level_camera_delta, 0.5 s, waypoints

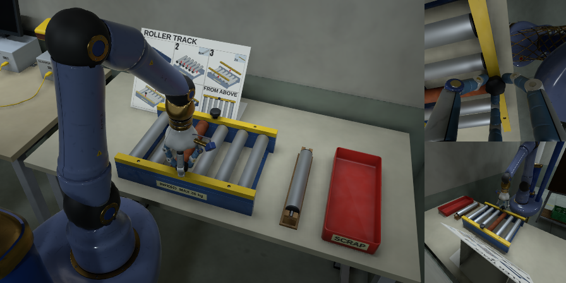R -68 727 741, 0 100 -1, -88 -1 -48, 30, tips 0 -22 146, 20 11 147, -21 12 146. Base. Camera 841, 1 65 76, 100 -2 0

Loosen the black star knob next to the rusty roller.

R500500500500530500512t500492500i508504500m493504500 B500500500
